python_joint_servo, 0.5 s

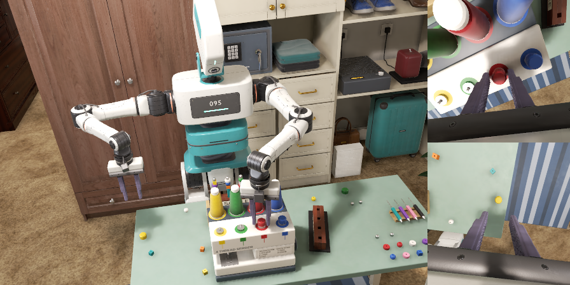R joints 105 85 -103 124 -88 91 -141, 342 -376 232, 0 0 -100, 0 -100 0, 45. L joints 91 14 -90 60 -89 91 29, 579 93 227, 0 0 -100, 29 96 0, 38. Torso joints 394. Base. Camera 1663 -105 1270, -84 5 -54, 11 99 -9
right.servo_j([1.835, 1.484, -1.805, 2.169, -1.542, 1.583, -2.454])
right.gripper.move(0.045)
left.servo_j([1.585, 0.236, -1.573, 1.040, -1.561, 1.580, 0.505])
left.gripper.move(0.038)
torso.move(0.394)
base.move(0.000, 0.000, 0.000)

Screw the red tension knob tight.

right.servo_j([1.837, 1.484, -1.806, 2.169, -1.541, 1.583, -2.454])
left.servo_j([1.591, 0.237, -1.584, 1.039, -1.549, 1.573, 1.611])
